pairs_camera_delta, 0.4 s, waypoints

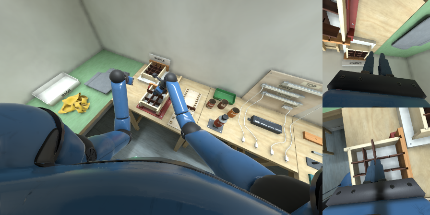R -47 -114 825, -45 23 86, 48 -75 46, 4. L -230 -191 774, -3 -15 99, -97 -25 -7, 18. Base. Camera 771, 0 -52 -85

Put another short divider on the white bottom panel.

R: position x=+0 y=+2 z=+4 rotation rx=-0.5 ry=+0.9 rz=-0.5 grip=-4 | L: position x=+0 y=+0 z=+0 rotation rx=+0.0 ry=+0.1 rz=+0.0 | base forward=+0 left=+0 turn_left=+0.0
